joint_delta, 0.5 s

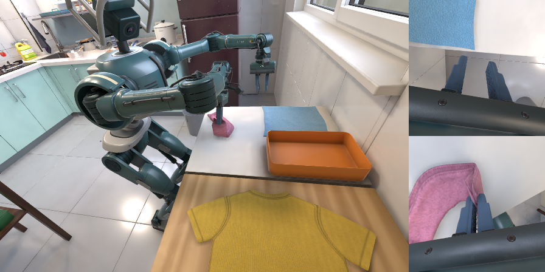R joints 97 5 -98 97 99 -101 98, 364 -11 827, -5 -34 -94, -11 -93 34, 4. L joints 93 43 -88 80 -82 88 -61, 546 229 864, 3 -16 -99, -99 14 -5, 30. Torso joints 254. Base. Camera 479 -653 1269, -22 75 -62, 97 19 -12

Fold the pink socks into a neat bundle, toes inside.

R506324408333509478396496 L498485501448499490522500 B500500500
